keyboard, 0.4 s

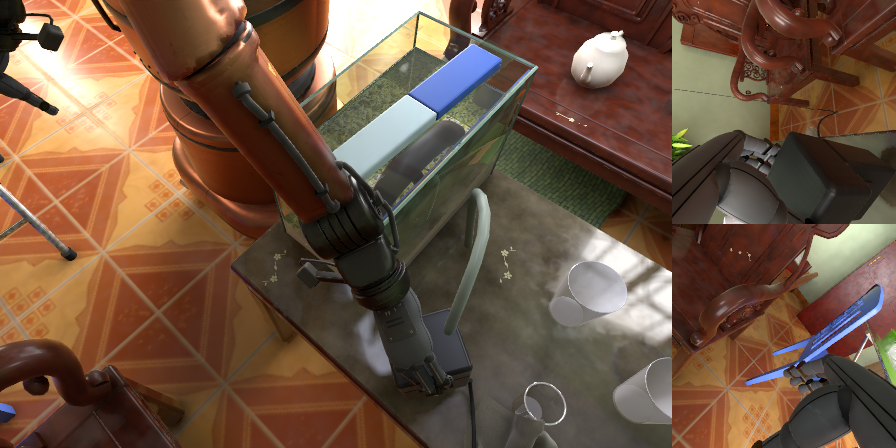R -457 427 417, 0 100 0, -67 0 -74, 81, tips 13 -10 103, 18 89 104, 3 90 105, -11 90 102. L 80 547 139, 44 89 8, -19 1 98, 80, tips 11 9 104, 18 -86 105, 4 -80 106, -10 -81 102. Camera 721, -4 86 51, 100 4 0

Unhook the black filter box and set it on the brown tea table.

L> f24 x15
